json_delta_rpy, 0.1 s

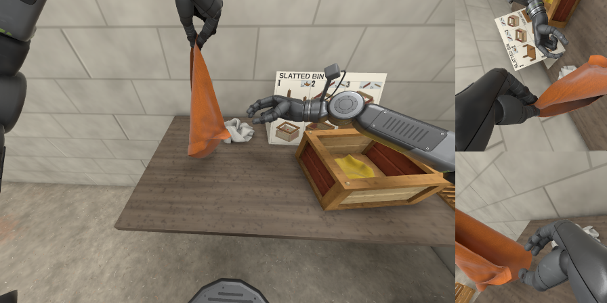R 566 -55 221, -23 90 -36, 97 25 0, 31, tips 15 24 124, 23 70 126, 6 69 125, -10 40 66, -22 39 60. L 557 91 407, 56 29 -78, -22 96 20, 0, tips 15 -43 125, 24 -50 126, 4 -47 125, -10 -43 56, -22 -42 51. Base. Head 3 35. Camera 162 4 469, 71 4 -70, 5 -100 -1

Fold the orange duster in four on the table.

{}
